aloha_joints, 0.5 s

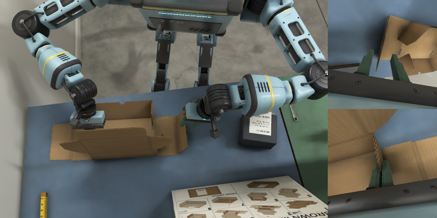R joints 91 64 -78 117 42 -58 56, 557 -292 39, 62 9 -78, 14 -99 0, 2. L joints 111 36 -86 113 85 -70 87, 466 54 102, 8 -37 -93, 16 -91 38, 39. Torso joints 388. Base. Camera 836 38 1098, -38 -7 -92, -13 99 -3
[1.942, 0.624, -1.499, 1.972, 1.489, -1.223, 1.522, 0.35, 1.581, 1.111, -1.368, 2.042, 0.735, -1.014, 0.970, 0.02, 0.388, 0.000, 0.000, 0.000]

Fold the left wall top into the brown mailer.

[2.027, 0.395, -1.568, 1.790, 1.387, -1.366, 1.588, 0.12, 1.575, 1.094, -1.379, 2.010, 0.750, -1.012, 0.957, 0.00, 0.387, 0.000, 0.000, 0.000]
